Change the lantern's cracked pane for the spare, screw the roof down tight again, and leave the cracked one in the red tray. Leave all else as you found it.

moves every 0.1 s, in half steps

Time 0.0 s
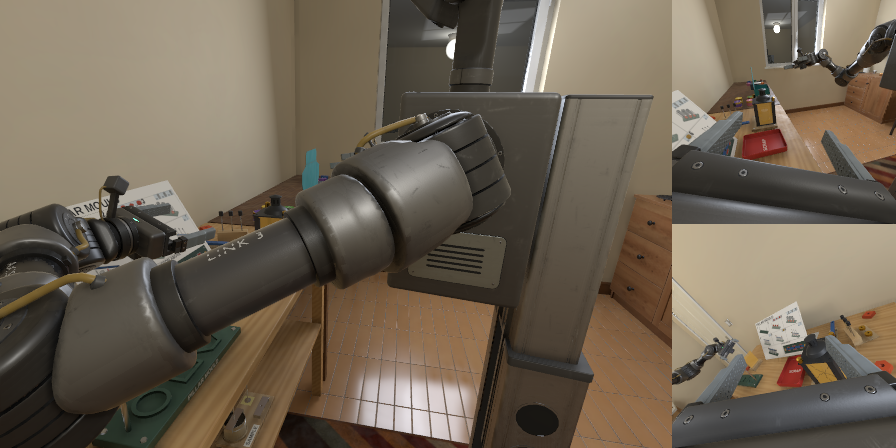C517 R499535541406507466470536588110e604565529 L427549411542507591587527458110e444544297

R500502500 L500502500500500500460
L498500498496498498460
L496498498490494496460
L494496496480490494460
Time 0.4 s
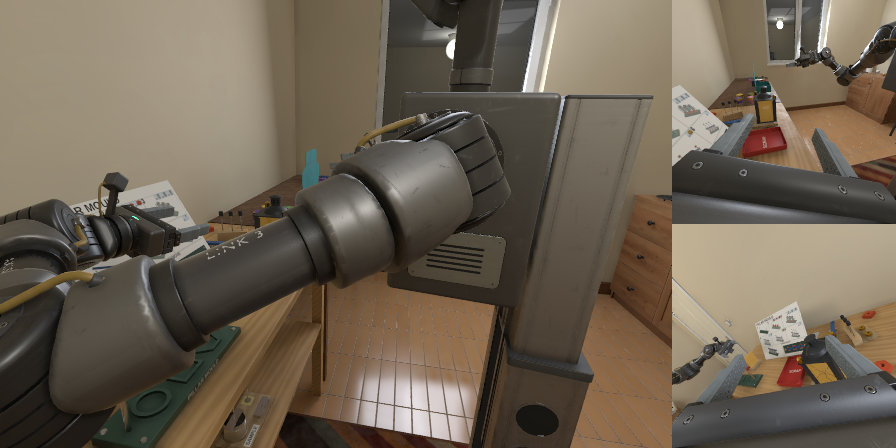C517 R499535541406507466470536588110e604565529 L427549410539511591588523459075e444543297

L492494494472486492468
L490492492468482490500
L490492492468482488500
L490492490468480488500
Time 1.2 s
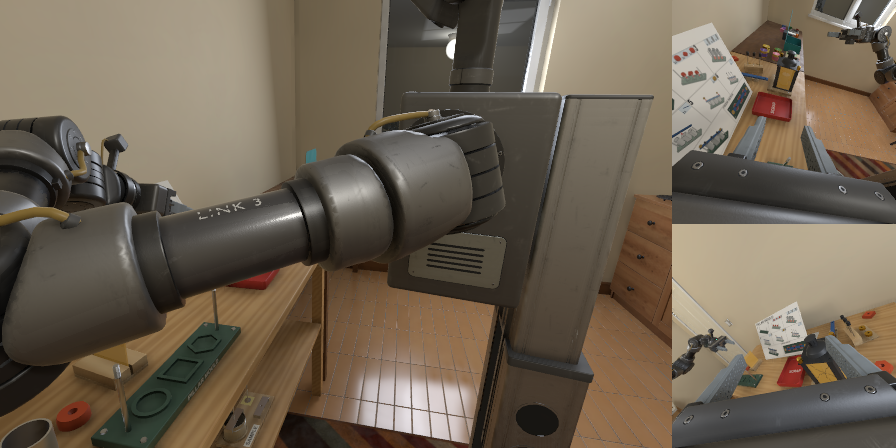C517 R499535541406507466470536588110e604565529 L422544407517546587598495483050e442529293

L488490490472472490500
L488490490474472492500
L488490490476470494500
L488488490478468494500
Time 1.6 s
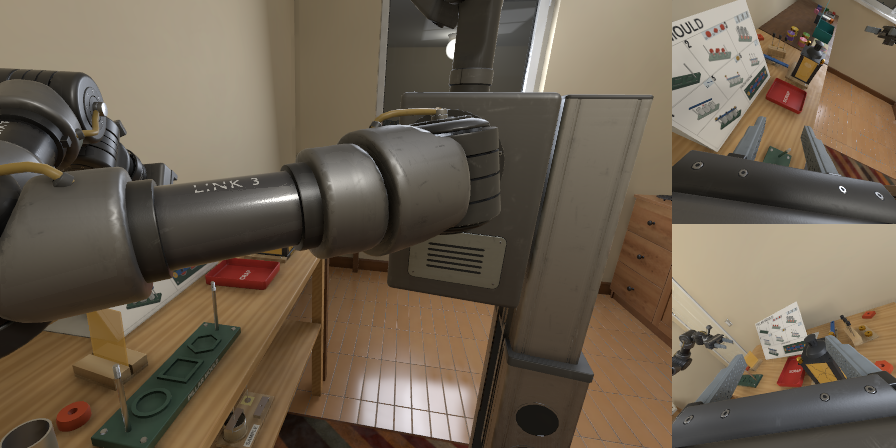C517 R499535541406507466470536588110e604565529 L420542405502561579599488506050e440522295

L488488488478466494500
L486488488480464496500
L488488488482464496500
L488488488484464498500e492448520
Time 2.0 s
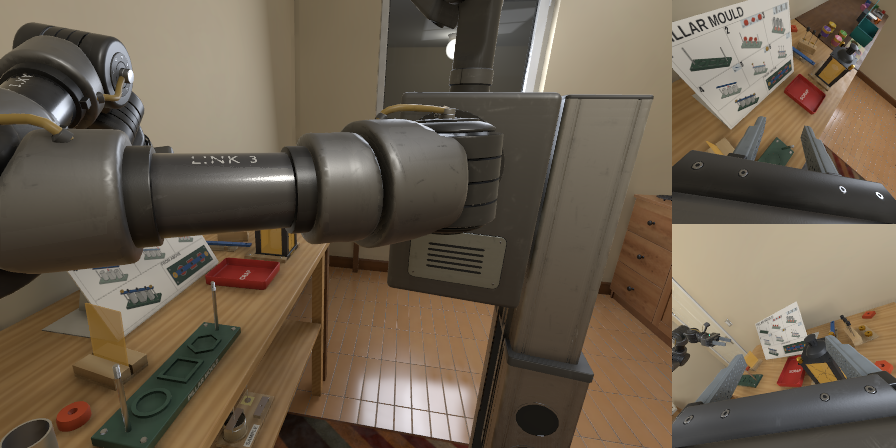C517 R499535541406507466470536588110e604565529 L417539402486571569594487532050e438514298

L486486488486464498500e498428514
L486486488488462500500e502416512
L488486486490462502500e504420516
L488484486490462502500e506416520
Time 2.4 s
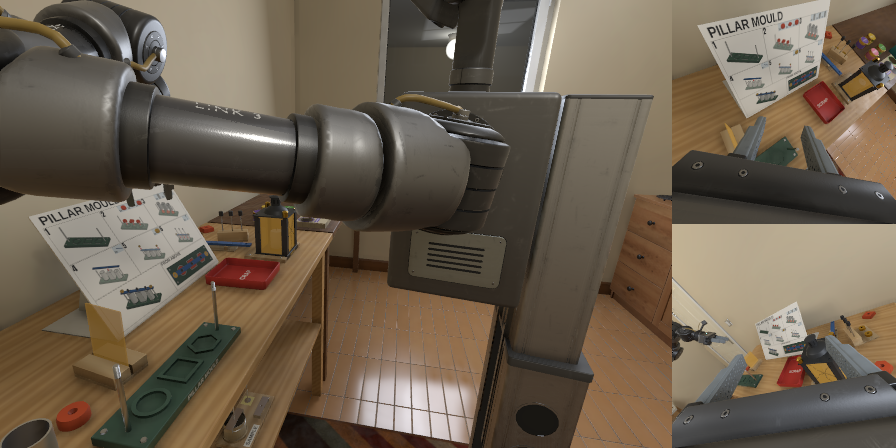C517 R499535541406507466470536588110e604565529 L414536400468576557582491557050e438500301

L486486486492460504500e510412524
L486484488494460506500e512414528
L488484488496460506500e514418532
L490484488498462506500e518418538
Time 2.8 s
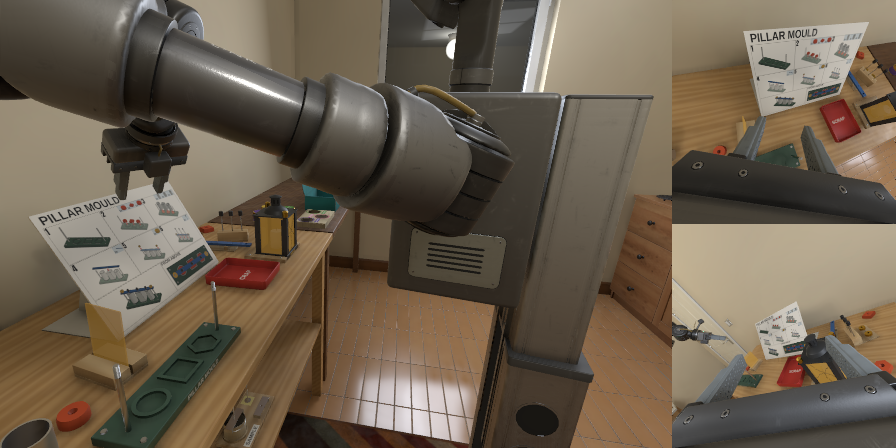C517 R499535541406507466470536588110e604565529 L412532397452576543563496578050e440483307

L488486486498462508500e520420542
L490488488498468508500e518434540
L492490492498476506500e516450534
L494494494498486502500e512468520
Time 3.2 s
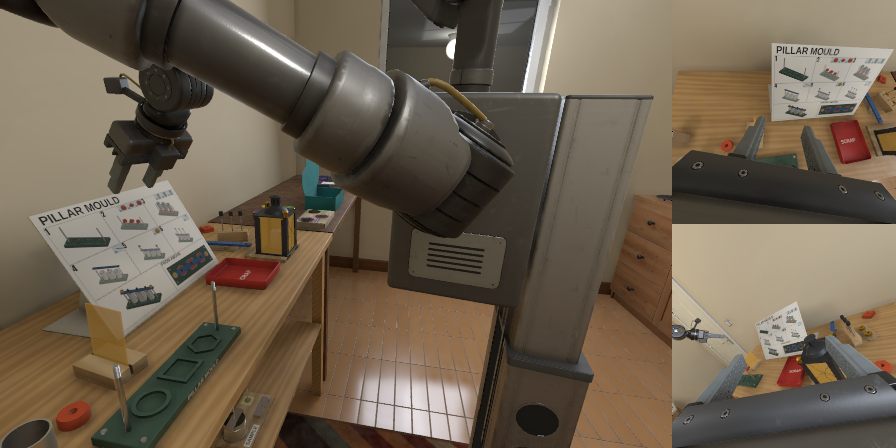C517 R499535541406507466470536588110e604565529 L410529395440574531546500589050e443471314

hold
L500502498500498500500
hold
hold
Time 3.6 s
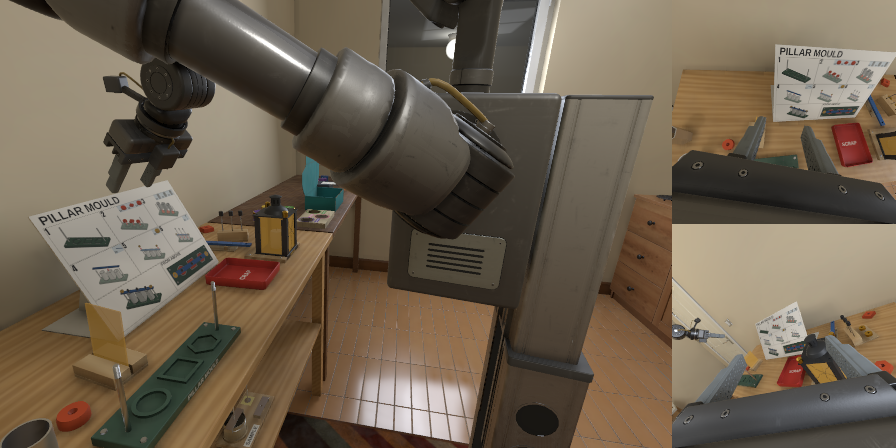C517 R499535541406507466470536588110e604565529 L410529395440574530544500590050e444469316

hold
hold
L500504500
L500506500
hold
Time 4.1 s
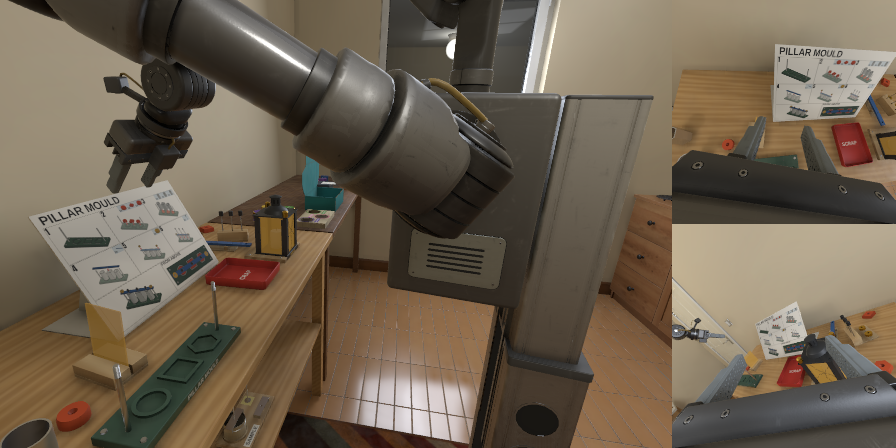C517 R499535541406507466470536588110e604565529 L410529395440574530544500590050e444469316

hold
hold
B500500498
B500500492
B500500484
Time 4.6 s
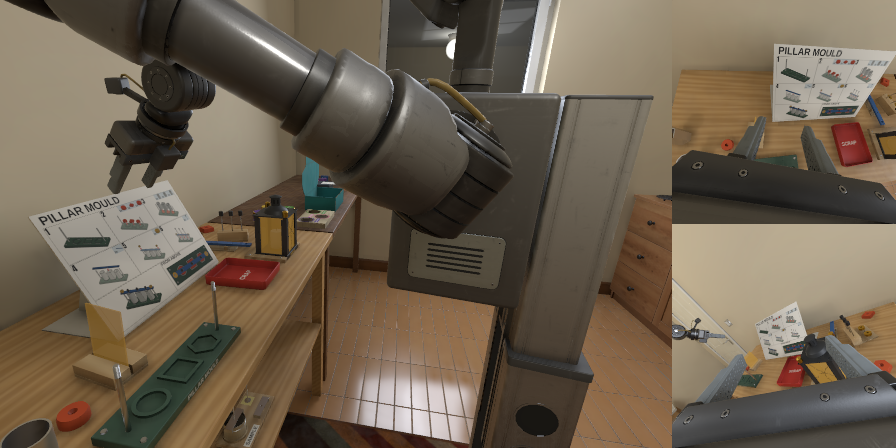C517 R500535541406507466471536588110e605565529 L410530395440574530545500589050e443469317

L502502500 B500500476
R502502502 L502502502 B500500468
R504502502 B500500461
L500502502 B500500454
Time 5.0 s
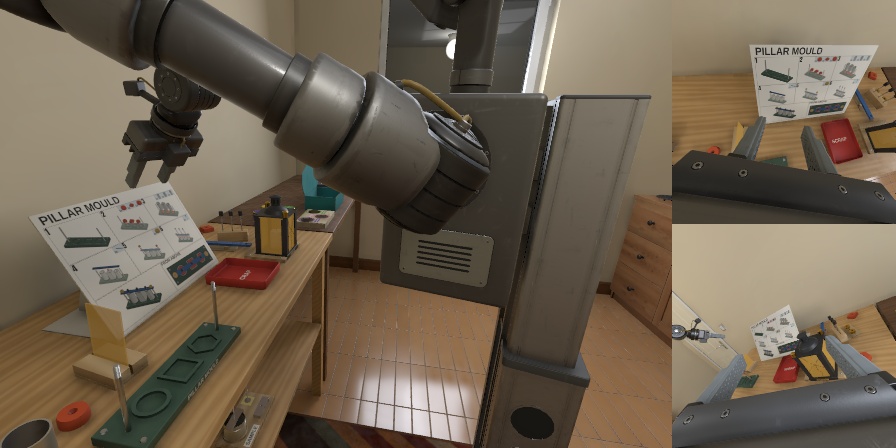C517 R514535546404507475479536591110e617565525 L411530409443574535553500585050e437469327

B500500447
B500500441
L502502502 B500500436
R502502500 B500500430
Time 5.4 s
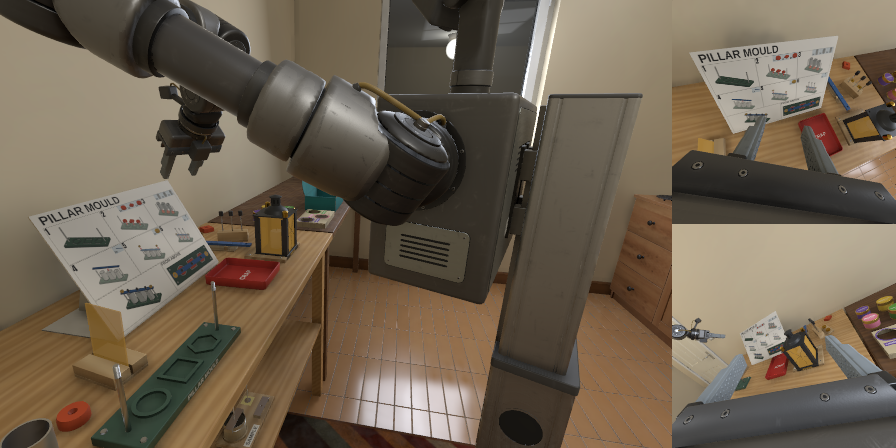C517 R541535552401507491494536593110e638565514 L416530435450574544566500575050e428469350

L502502502500502500500 B500500426
R502502500 B500500422
B500500418
B500500415
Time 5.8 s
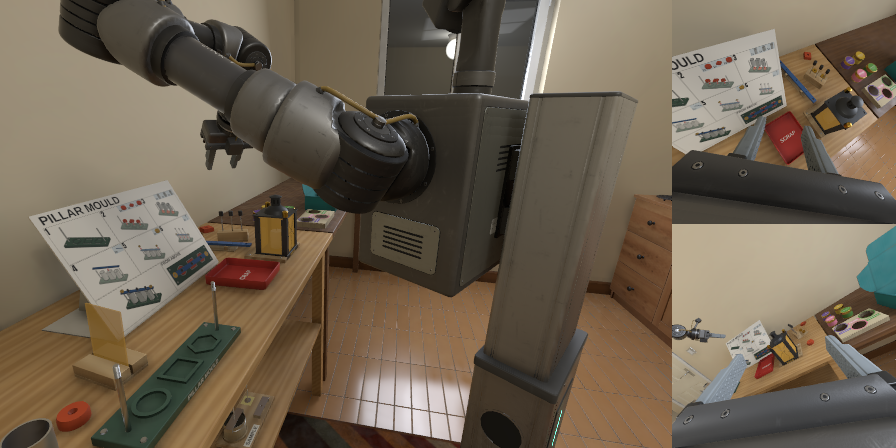C517 R573535554401507511512536592110e664565494 L427530463460574554580500560050e422470381

B500500414
B500500414
B500500413
B500500414
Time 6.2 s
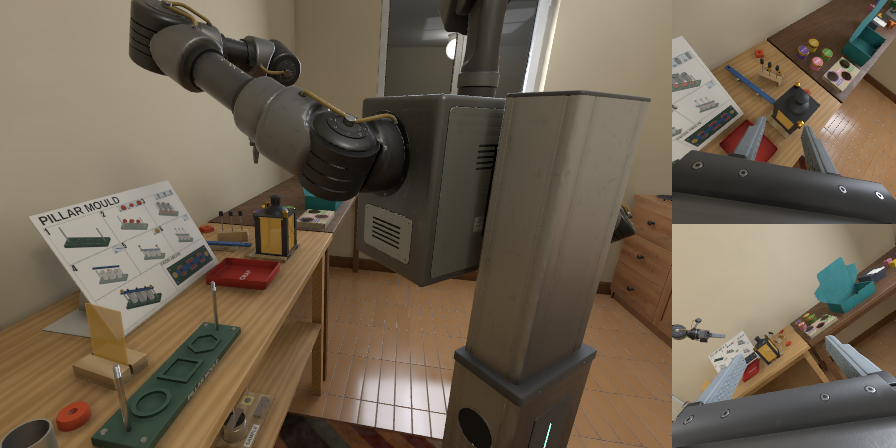C517 R618535545408507538538536585110e687565465 L453530498477574563594500535050e424470417

B500500416
B500500418
B500500420
B500500424
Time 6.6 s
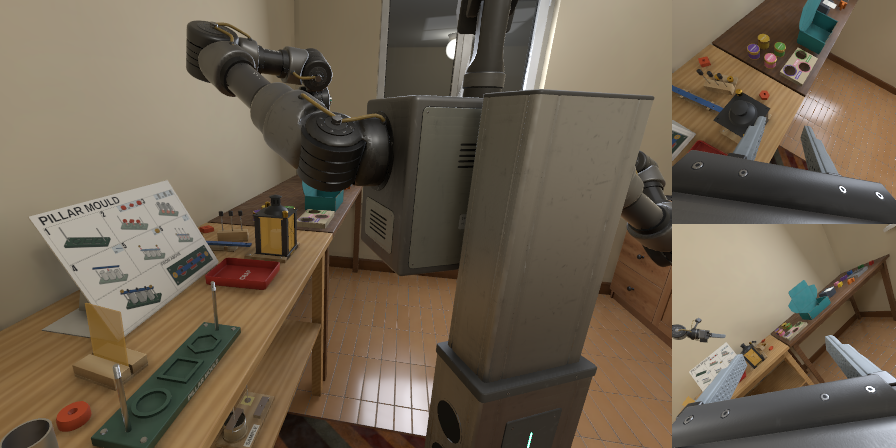C517 R649535529418507557555536575110e701565433 L478530519490574566599500514050e434470450

B500500428
B500500433
B500500438
B500500443
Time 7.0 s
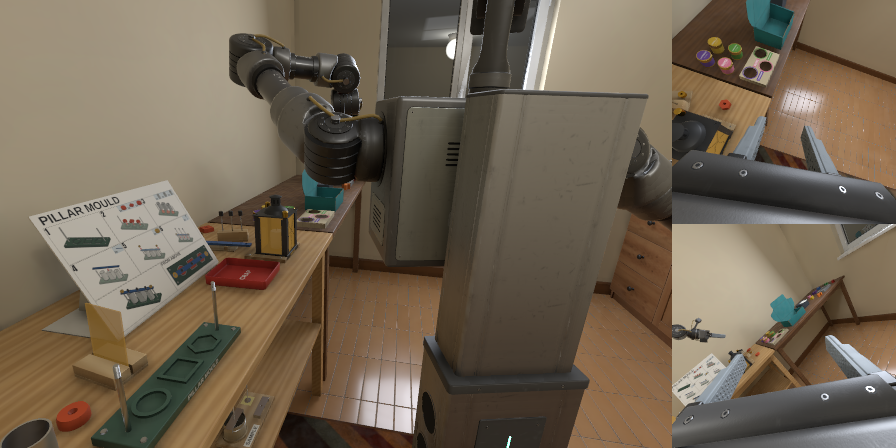C517 R679535506433507574571536560110e706565405 L510530535506574567600500491050e449469474

R498502500 L498502498 B500500450
B500500457
L496502500 B500500465
R498502502 B500500472
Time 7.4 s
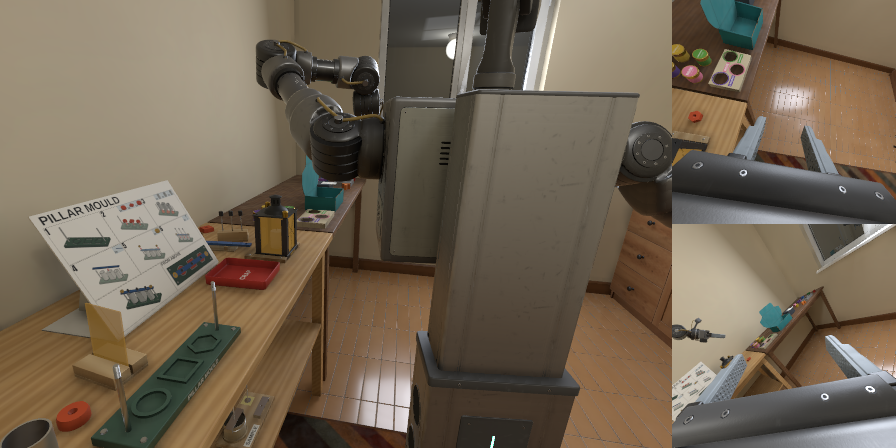C517 R693535490443507582578536551110e707565386 L529530541514574565598500478050e460470488

B500500479
R498502502 L498502500500498500500 B500500488
R498500502 B501500495
B508500500
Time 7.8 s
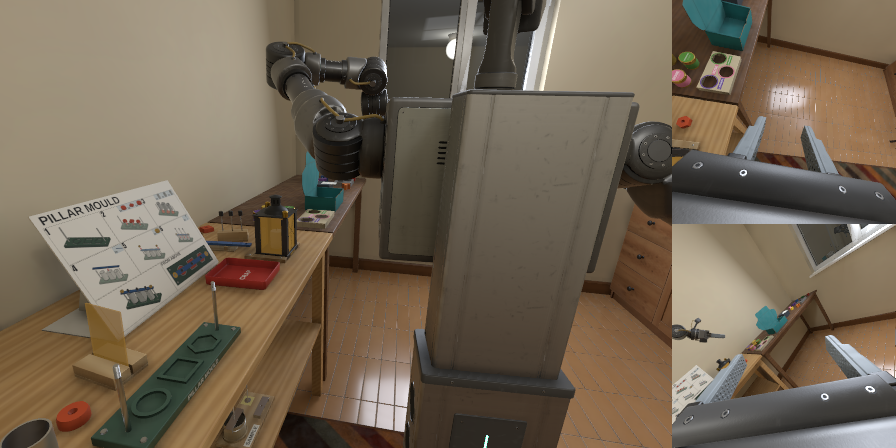C517 R696535485447507585580536547110e706565380 L535530542517574565597500475050e465469493

L498502500 B521500501
B536500501
B548500500
B556500500
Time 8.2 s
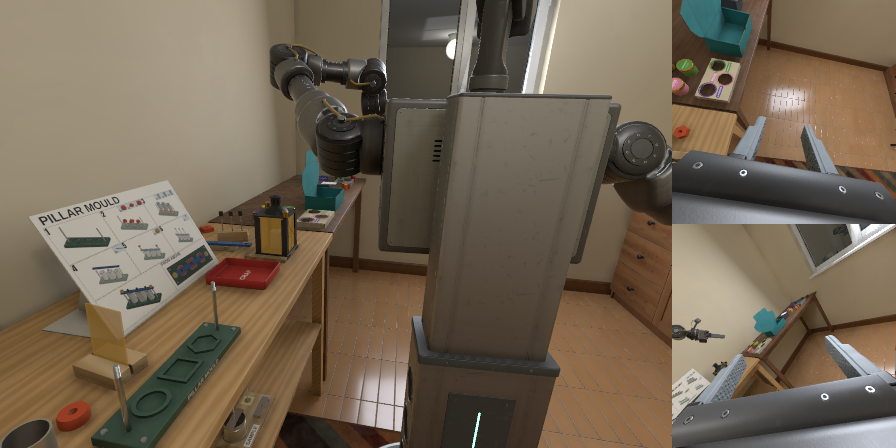C517 R698535497447507585580536547110e708565394 L536529555517574565597500475050e466469506

B561500500
B563500500
B561500500
B555500500
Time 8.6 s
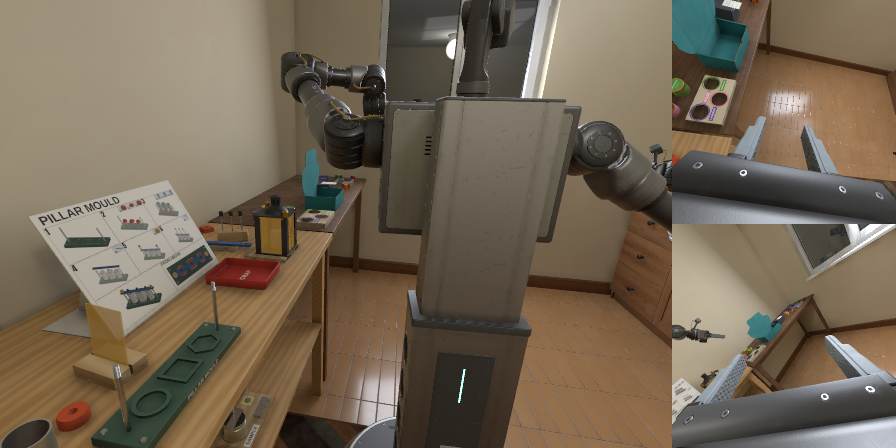C517 R701535524447507584580536547110e711565419 L539530581517574565597500475050e469469531

B545500500
B533500500
B519500500
B507500502
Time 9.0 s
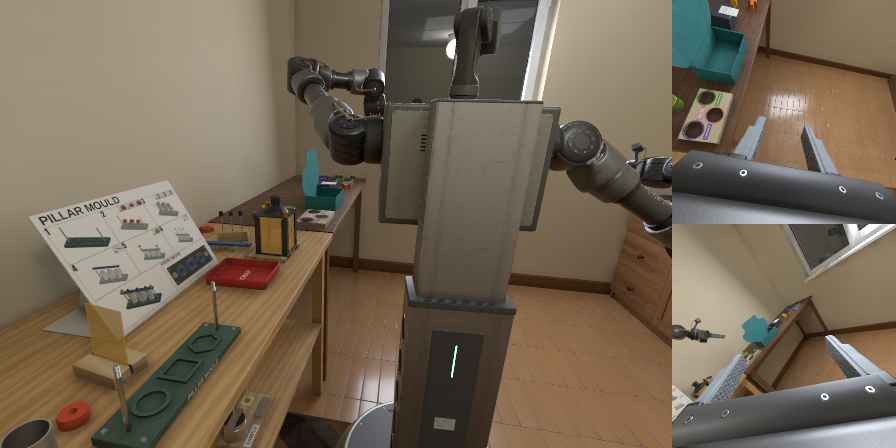C517 R703535539447507584580537547110e713565434 L541530597517575565597500475050e471469546

L498498492 B500500507
B498500515
B499500525
R498504506 B500500534
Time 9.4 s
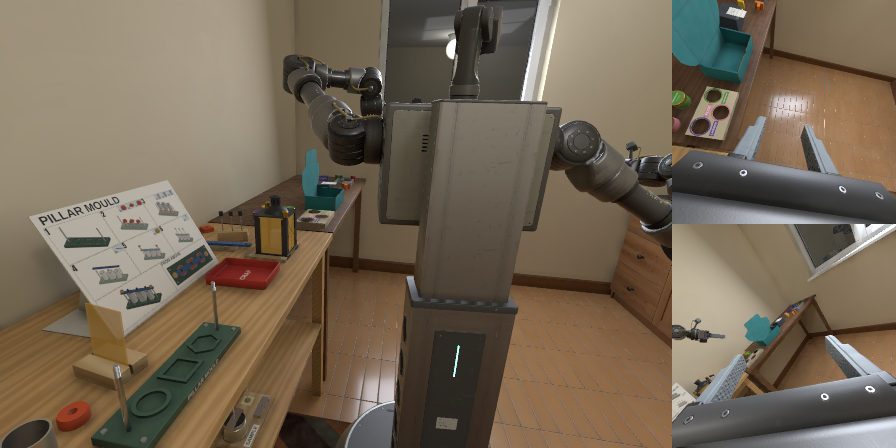C517 R699535543444507582578536550110e713565439 L535529594514574566598500479050e467469542

L496504502 B501500543
B500500549
R498500498 B500500557
R498500498 B500500562
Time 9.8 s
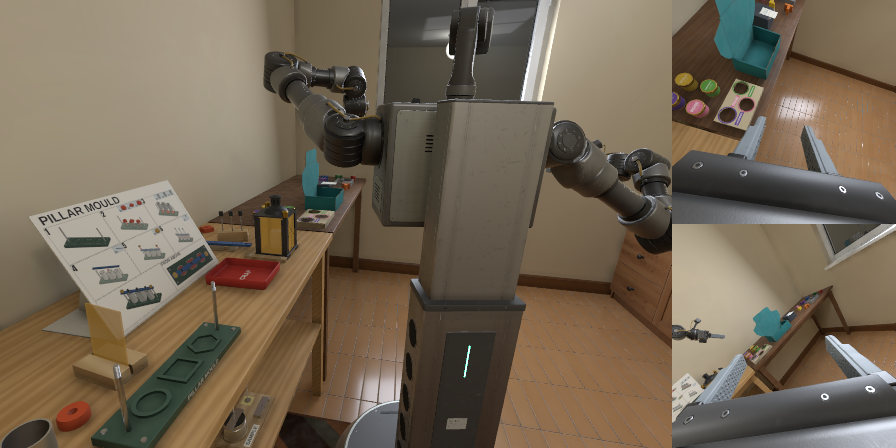C517 R686535559434507575572536559110e713565460 L517530589506574567600500491050e454469526

R498502500 L498502498 B500500568
B500500574
R498502502 B500500579
B500500581
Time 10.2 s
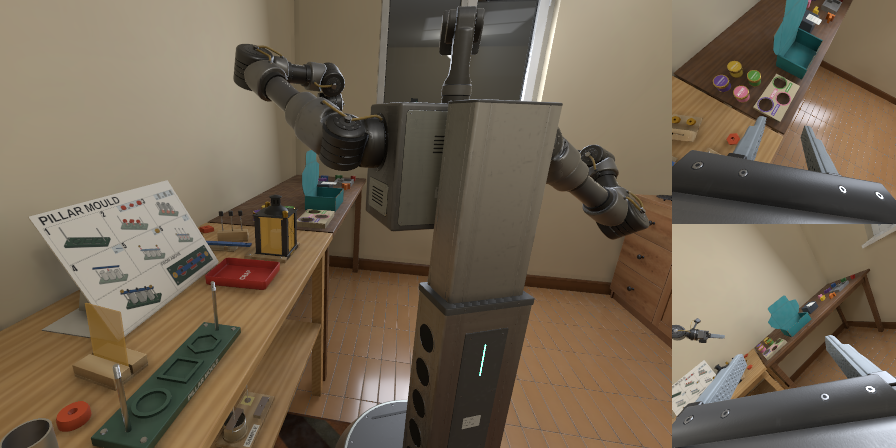C517 R656535583419507558556536575110e706565490 L485530573490574566599500514050e439469500

L498502498 B500500583
R500502498 B500500585
B500500585
B500500585
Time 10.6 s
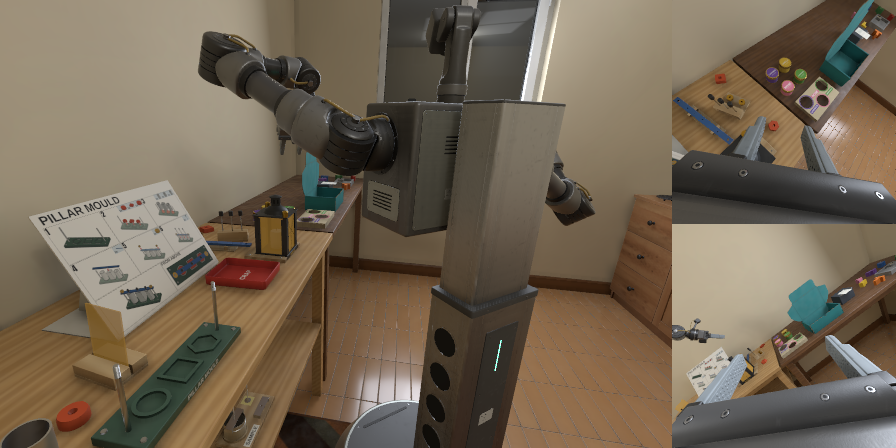C517 R620535600407507536536536586110e691565522 L456530548475574562593500538050e430469466

B500500584
B500500580
B500500577
B500500572
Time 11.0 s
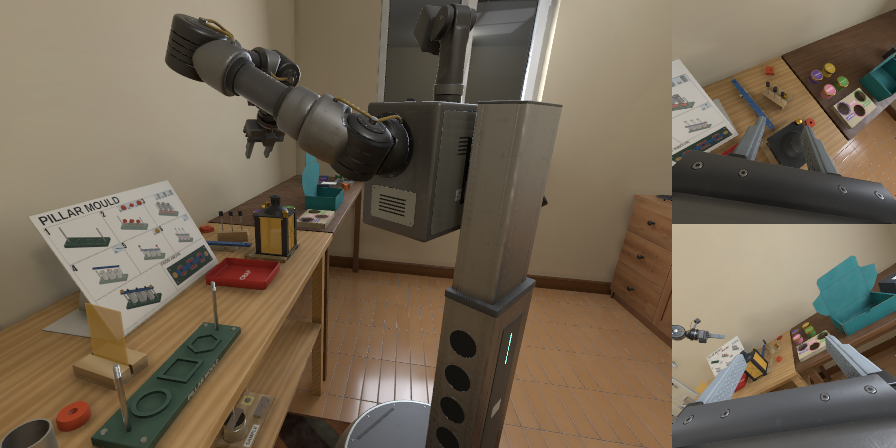C517 R582535607401507513515536592110e669565549 L435530519461574554581500559050e429470433

B500500569
B500500562
R502502500 L500502500 B500500555
B500500549
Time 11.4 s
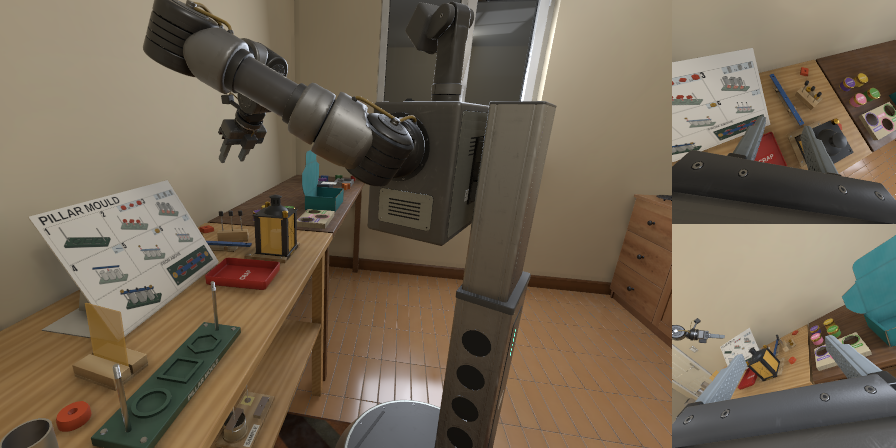C517 R554535607400507496499536593110e648565565 L425530495452574547570500571050e433470407

L502502502 B500500541
R502502500 B500500533
L500502502 B500500523
B500500515
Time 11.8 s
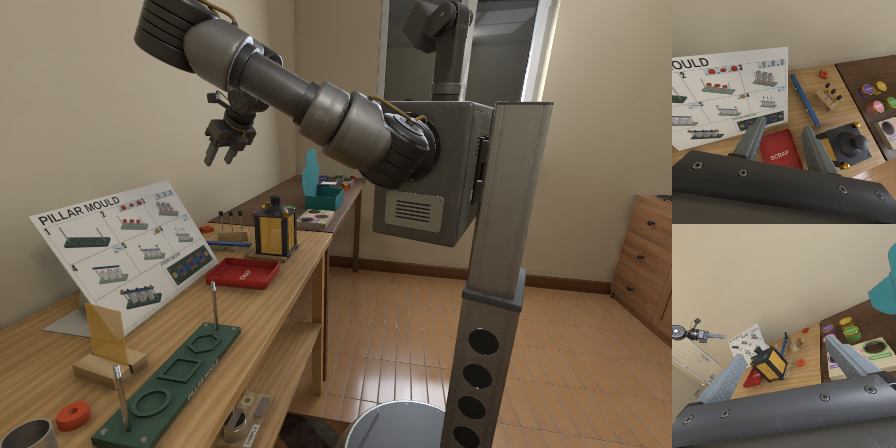C517 R537535604401507485489536592110e636565573 L420530479447574541562500579050e438469393

R504502502 L502502504
L502502502
hold
hold
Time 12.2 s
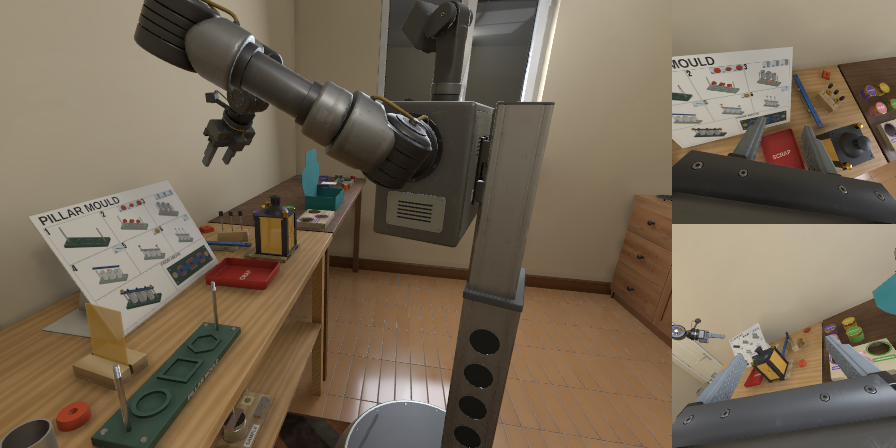C517 R534535604402507483487536592110e635565573 L420530476446574540560500580050e438469392

hold
R484506490498502494460
R468514482494502486460
R450520470492504476460
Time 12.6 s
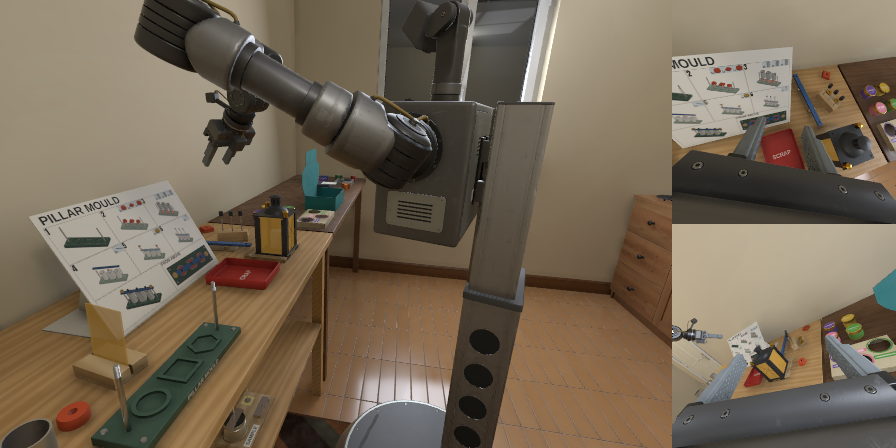C517 R531536602402511484489539592108e634565574 L420530476446574540560500580050e438469392

R436526462490504470460
R428526456488506466460
R426528456488506464460
R428528456488508466471
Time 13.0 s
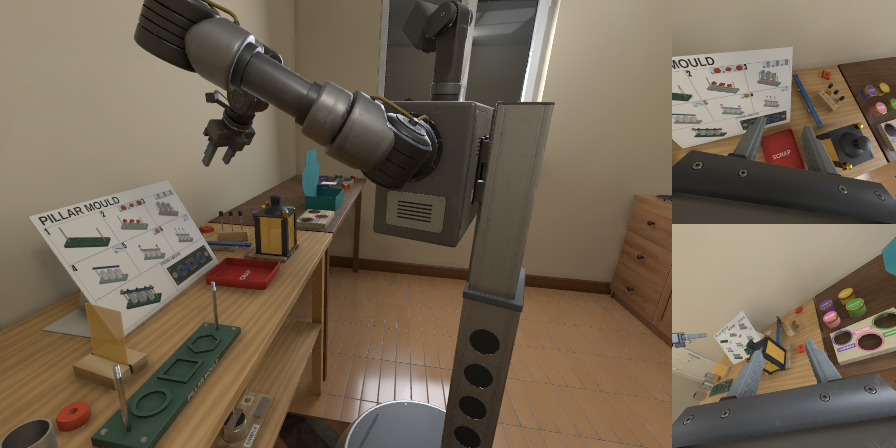C517 R517541594406532486503547588050e630554584 L419530476446574540560500580050e438469392

R430526458488508468500
R446522466490506474500
R464516476494504480500
R474514482496504484500
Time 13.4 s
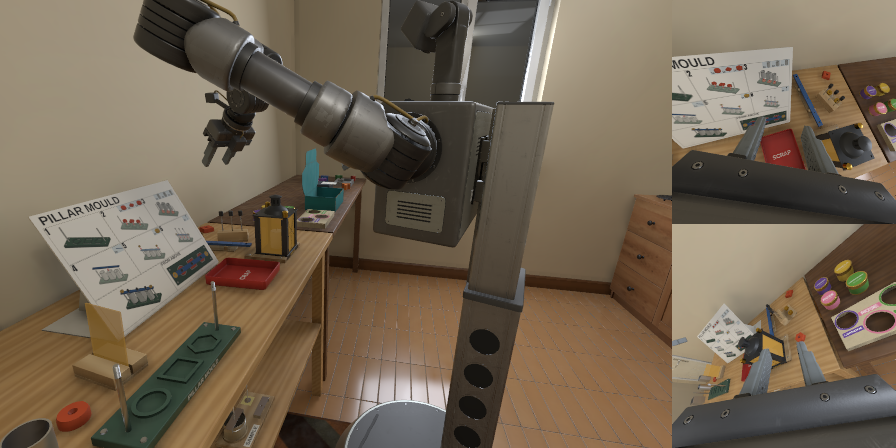C517 R505545587413548487516551585036e623534595 L419530476446574540560500580050e438469392

R476512486496504486500e460466524
R474512486496506488500e442506520
R466516480494506484500
R458518474494506480500
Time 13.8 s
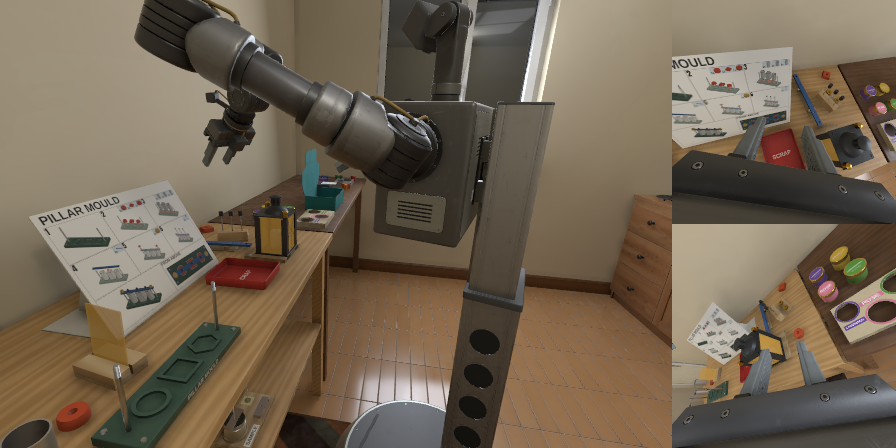C517 R500548583418556489524552582036e612533600 L420530477446574540560500580050e438469393

R450518470494506476500
R442520464494510472500e356494517
R434522458492512468500e352460513
R430522456492514466500e360428507
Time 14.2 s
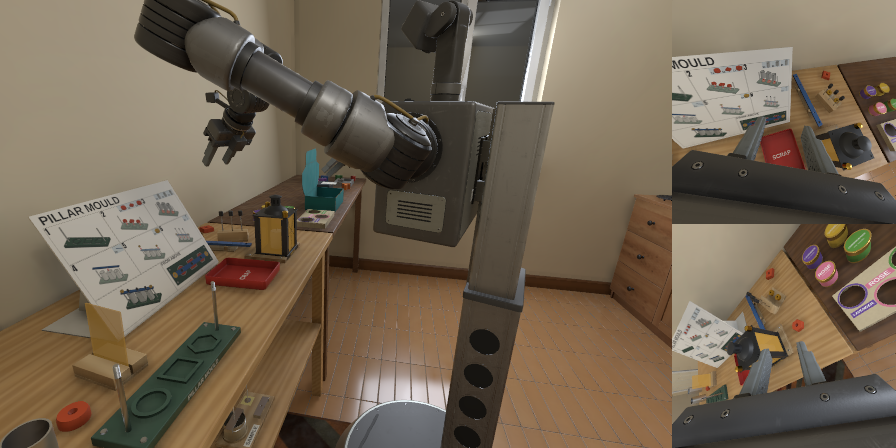C517 R488552576430570490539550577036e584533603 L419530477446574540560500580050e438469392

R428524456494514466500e370408499
R428524456496516466500e370404485
R432524456496516466500e374408474
R432524456496516466500e374412460 Le502494498
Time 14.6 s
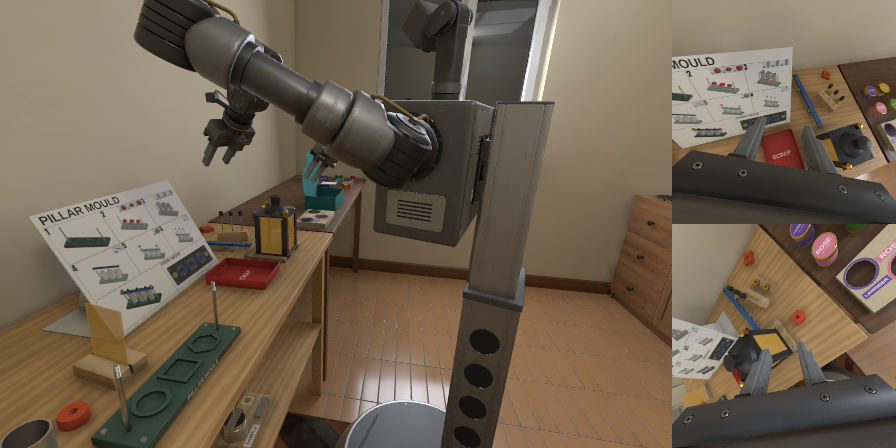C517 R473556567448585493558541570036e558516601 L419530476446574540560500580050e438469393

R432526456498516466500e380418448
R432524456498518466500e376420430
R432522456498518466500e380420416
R432522454500520468500e386420402
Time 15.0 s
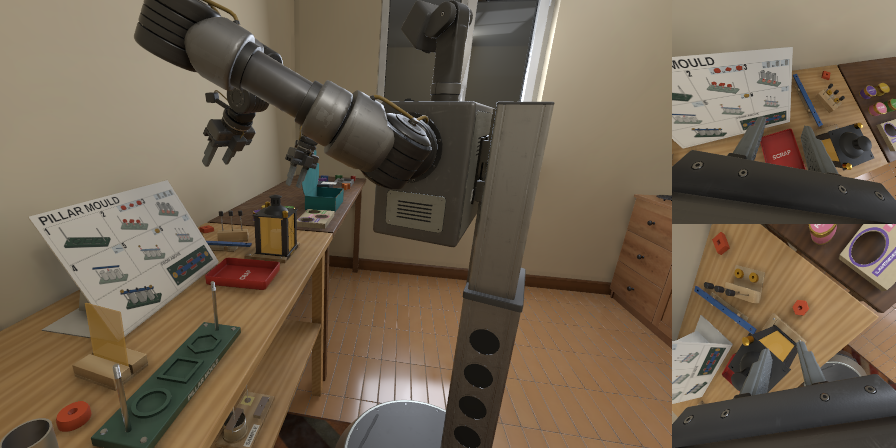C517 R459561558470595496575526561036e533500587 L419530476446574540560500580050e438469392

R432524456502520468500e388428384
R434520458502518468500e391448368
R438520462502516470500e399468356
R450516468500514476500e417484364
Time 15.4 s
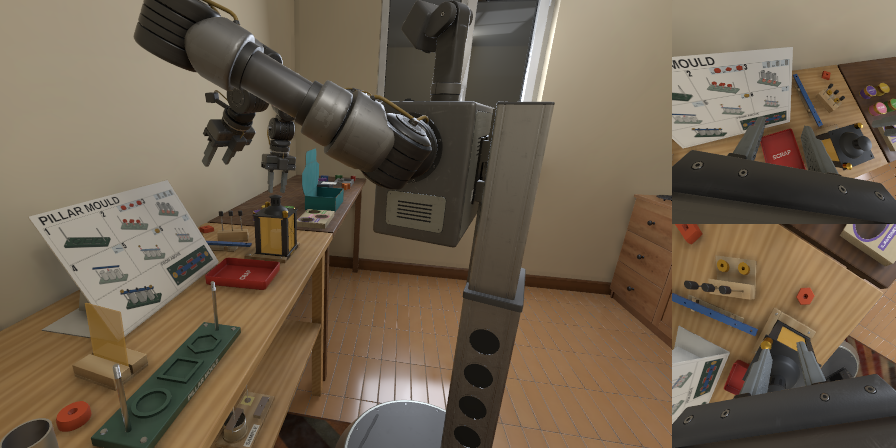C517 R445566549493600499586507551036e510490561 L419530476446574540560500580050e438469392

R462510478500514484500e440494386
R480506488500538492500e468494430
R492502496502572498500e492486470
R500500502502594500500e504482494
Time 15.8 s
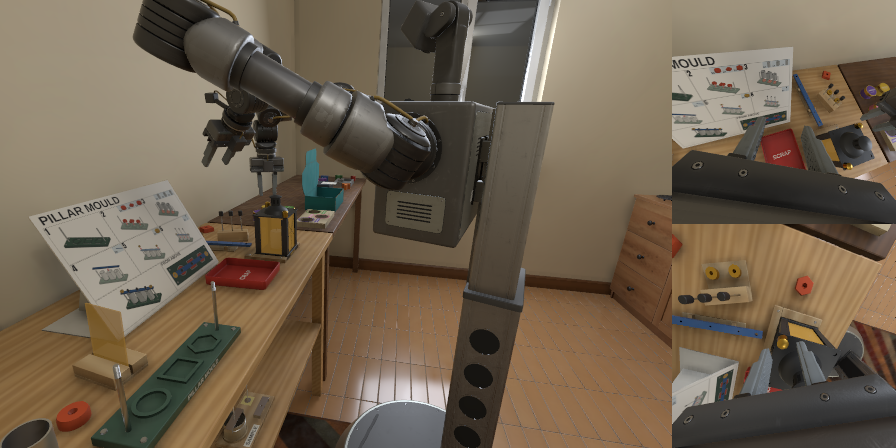C517 R440566546500600500597500525036e502489545 L419530476446574540560500580050e439469392

R502502502500598502500e502486500
R500504500500600500500e504494500
R500504500500600500500e502496500
R500502500500600500500e502496500
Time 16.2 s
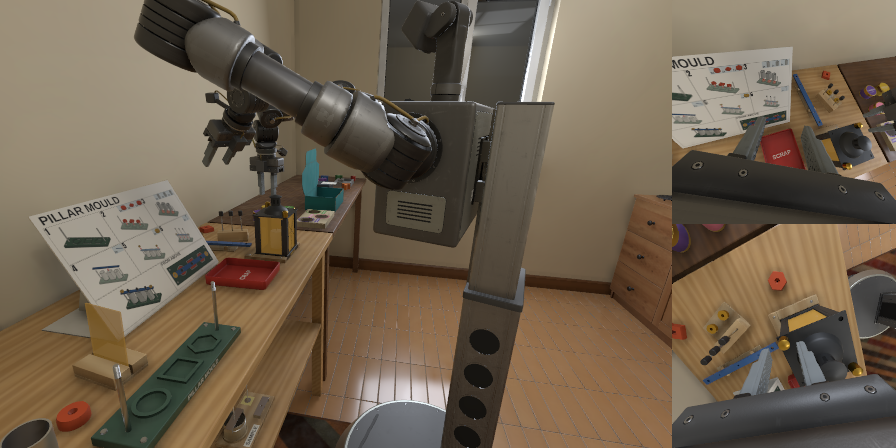C517 R440567546500600500590500456036e502488545 L419530476446574540560500580050e439469392

R502502500500598500500e502494500
R502502500500600500500
R502502500500596500500e502496500
R500502500500566500500
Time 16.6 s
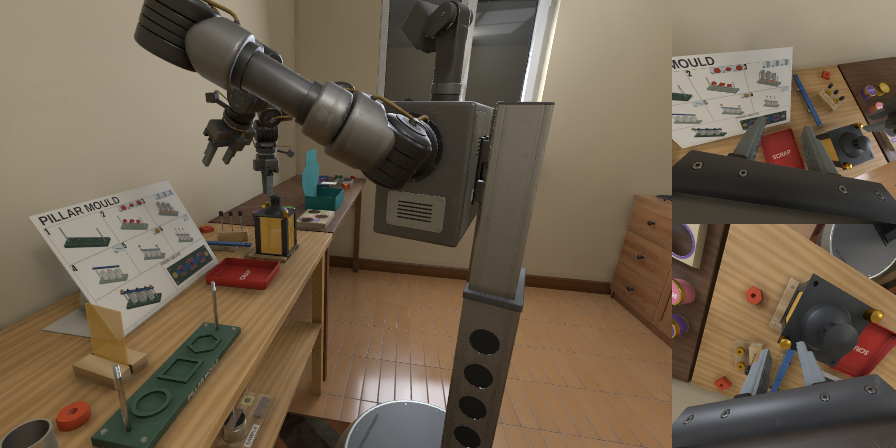C517 R440566546500600500548500412036e502488545 L420530476446574540560500580050e438469392

R500502500500530500500
hold
hold
hold
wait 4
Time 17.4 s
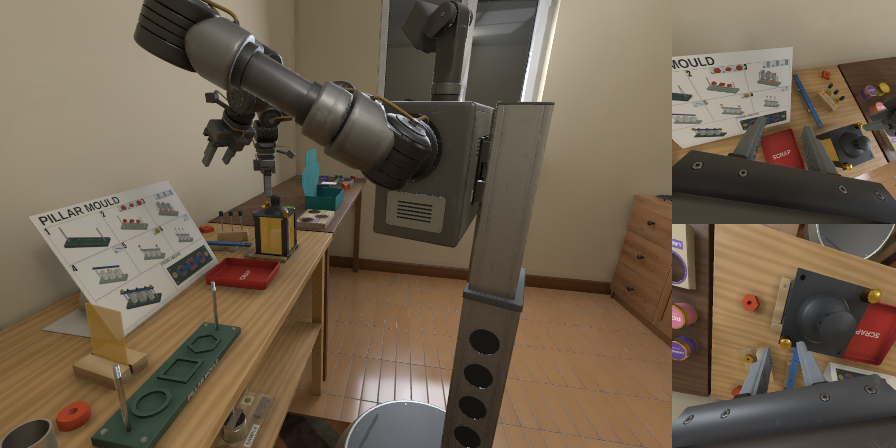C517 R440567546500600500528500404036e502488545 L419530476446574540560500580050e439469392

R500516496500504500492
R498528494500510500500
R498532496500518500500
R498526500500528500500
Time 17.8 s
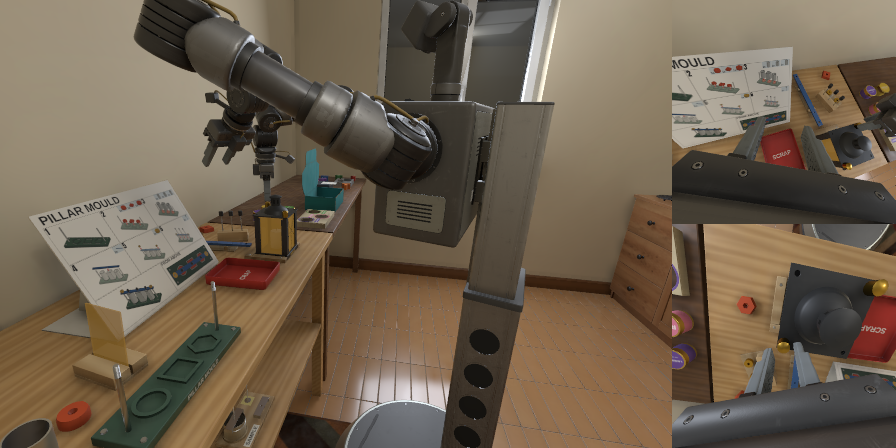C517 R439571545500600500519500402028e501491545 L419530476446574540560500580050e439469392

R500524500500532500500e500504502
R500522500500534500500e502498502
R502520500500534502500e500504506
R500518498500532502500
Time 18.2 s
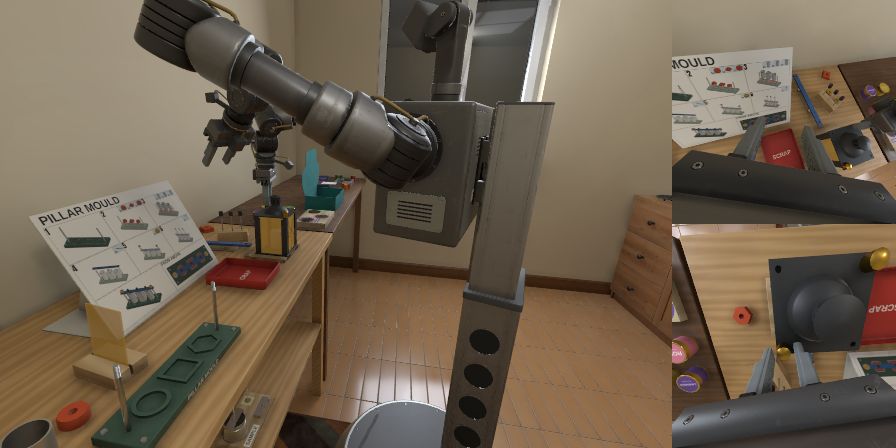C517 R439575545500600500495500400028e501493546 L419530476446574540560500580050e438469392

R500516500500524500500
R500512500500516500500
hold
hold
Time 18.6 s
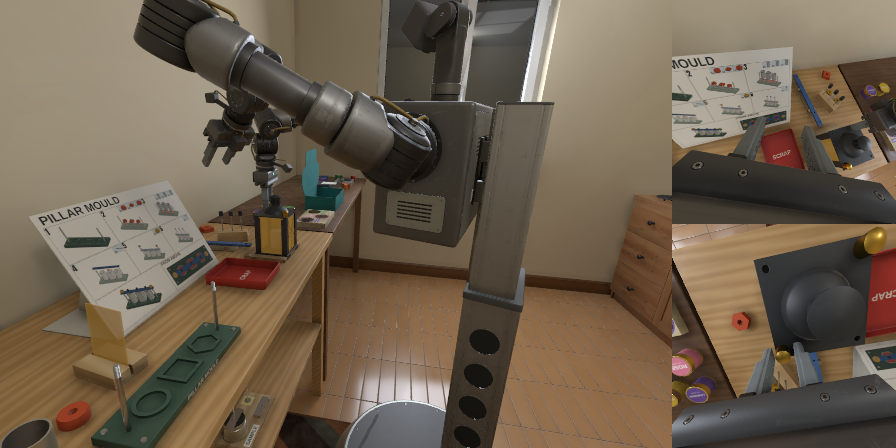C517 R439577545500600500485500401028e500496547 L419530476446574540560500580050e439469392

hold
R500502502500500500472
hold
R500502500
hold
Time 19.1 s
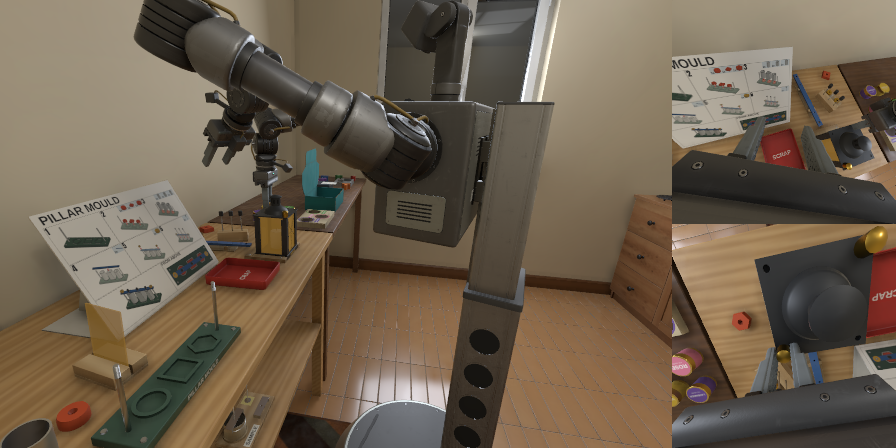C517 R439577545500600500485500401018e500496546 L419530476446574540560500580050e439469392

hold
hold
R502502498500476500500
R502502498500432500500
R502502498500398500500
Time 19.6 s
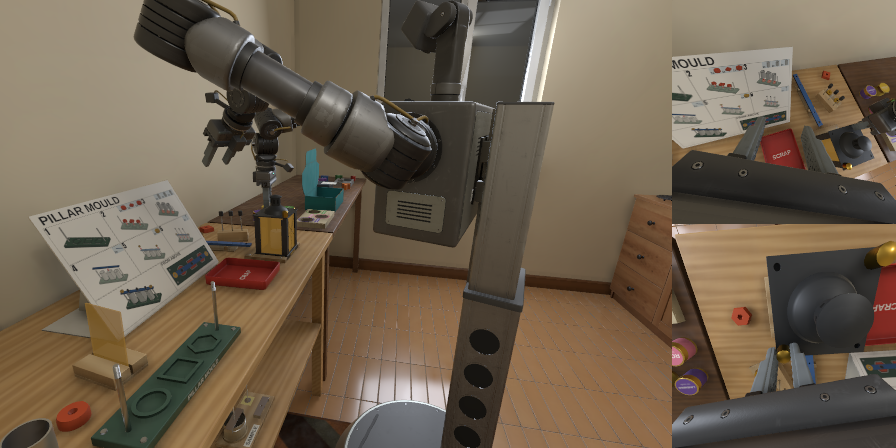C517 R439577545500600500506500400018e501494547 L419530476446574540560500580050e438469392

R502502500500386500500
R502502500500408500500
R502502500500452500500
hold
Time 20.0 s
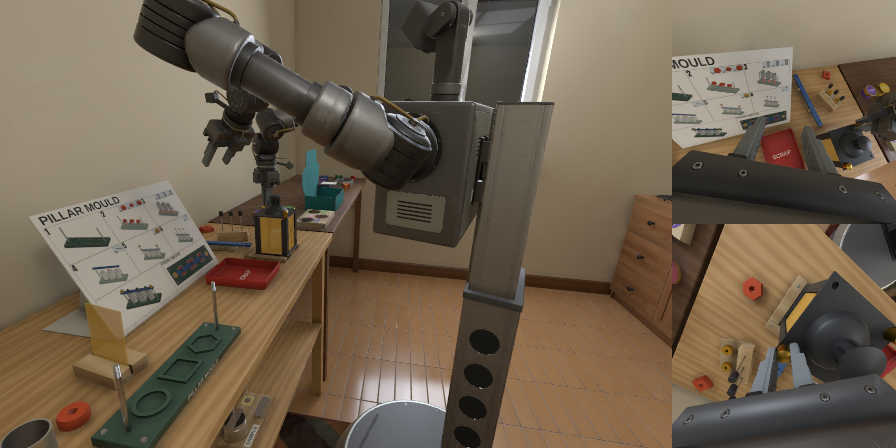C517 R439577545499600500562500421018e501491546 L419530476446574540560500580050e438469392

hold
hold
R500502500502454500500e500494496
R500502500502408500500e500498498
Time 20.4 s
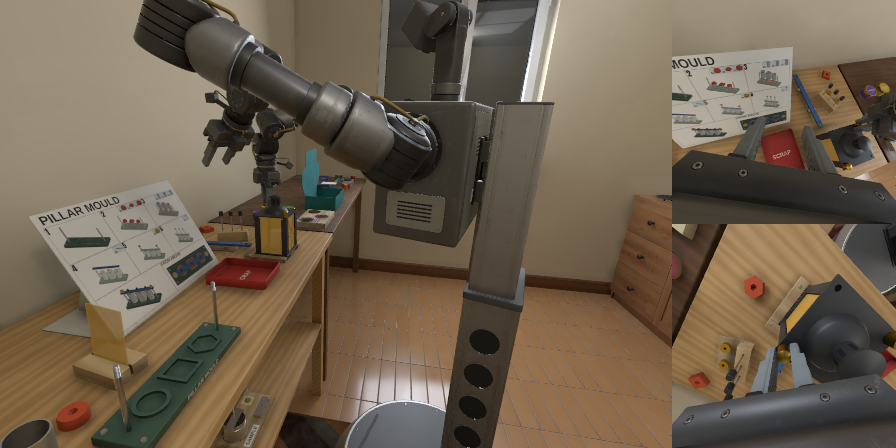C517 R439577545500600500570500429018e501491546 L419530476446574540560500580050e438469392

R500502500500386500500
R500502500500384500500e502490498
R502502500500382500500e500494498
R500502500500382500500e500500500
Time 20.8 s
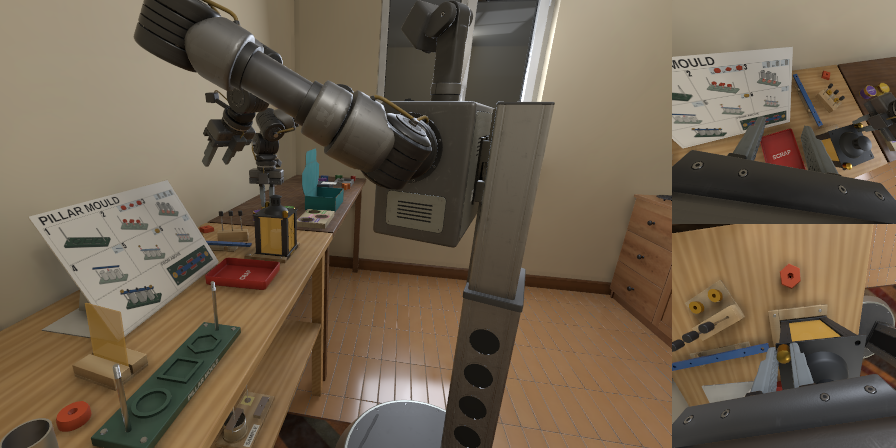C517 R439577545500600500600500503018e501491546 L419530476446574540560500580050e439469392

R500502500500382500500e500502500
R500502500500384500500
R500502500500382500500e502492498
R500502500500382500500e500496498
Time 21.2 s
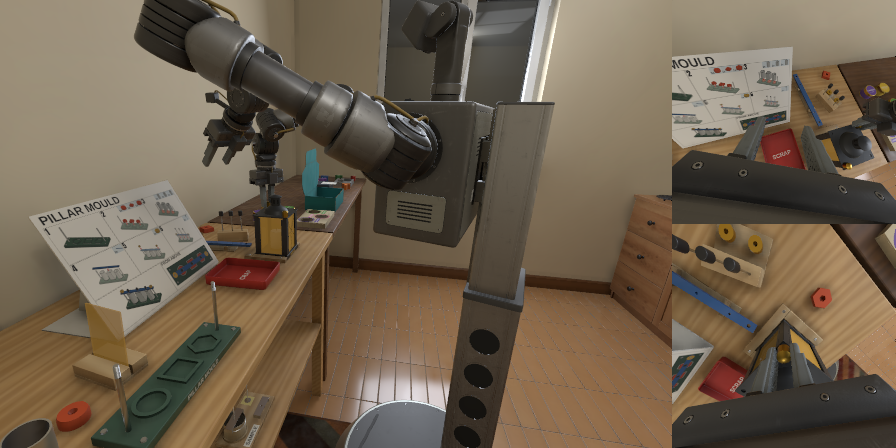C517 R439577545500600500565500576018e501491545 L420530476446574540560500580050e439469392

R500502500500384500500e500500500
R500502500500384500500e500496498
R500502500500384500500e502492498
R500502500500382500500e502494500
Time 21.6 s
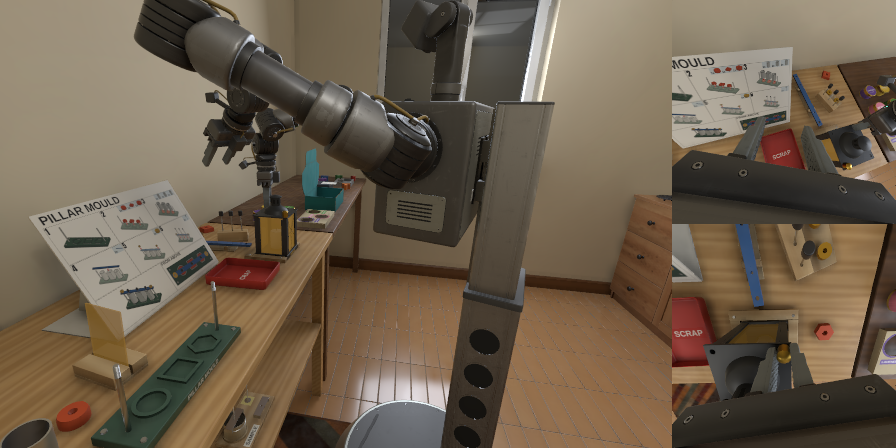C517 R439577545500600500488500599018e501491545 L419530476446574540560500580050e438469392

R500502498500382500500e502494500
R500502498500382500500e502492498
R500502498500384500500e500498498
R500502498500382500500
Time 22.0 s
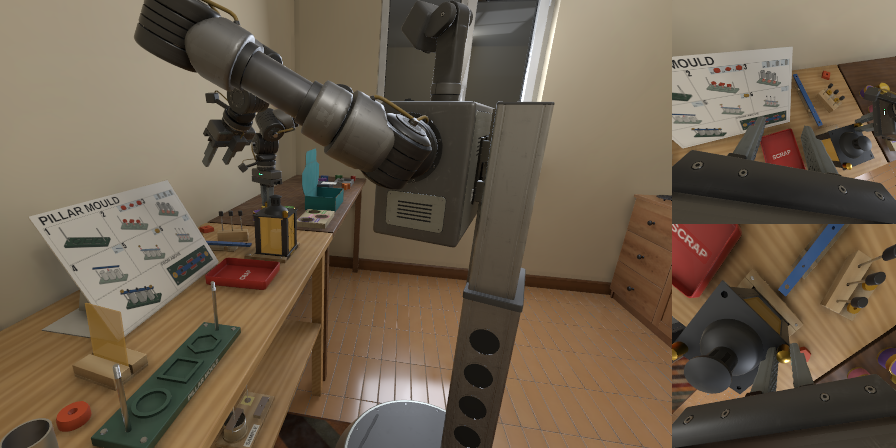C517 R439577545500600500418500558018e501491545 L419530476446574540560500580050e438469392

R500502498500384500500e504484498
R500502498500390500510
R500502498500428500500
R500502498500476500500
